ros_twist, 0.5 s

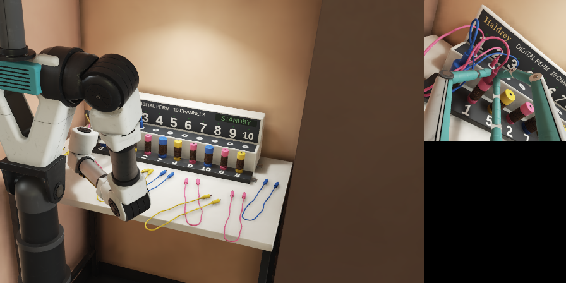R 645 65 121, 98 -1 -21, 1 -100 9, 4, tips 0 -15 197, 4 5 196, -2 4 197. Base. Camera -886 -646 864, 88 19 -43, 25 -97 8

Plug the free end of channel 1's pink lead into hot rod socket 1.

twist: {linear: {x: 0.002, y: 0.001, z: 0.022}, angular: {x: 0.00, y: 0.00, z: 0.00}}
gripper: {position: 0.004}
thumb: {thumb_x: 0.000, thumb_y: -0.073, thumb_z: 0.032}
index: {index_x: 0.080, index_y: 0.050, index_z: 0.052}
middle: {middle_x: -0.080, middle_y: 0.054, middle_z: 0.058}
cmd_vel: {linear: {x: 0.000, y: 0.000}, angular: {z: 0.000}}
